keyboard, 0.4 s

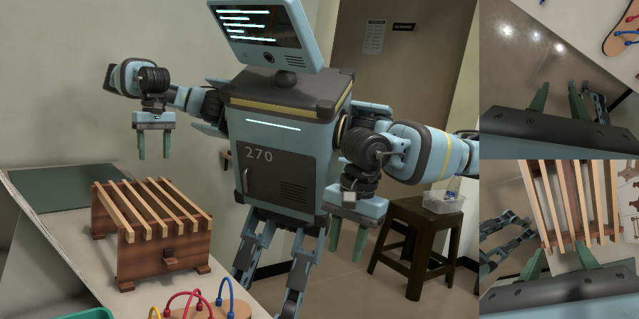R -209 317 1092, 7 99 -12, -85 0 -52, 60. L 246 364 715, -1 100 0, -78 -1 63, 39. Base. Camera 546, 3 27 96, 99 -10 0

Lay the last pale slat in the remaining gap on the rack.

esc
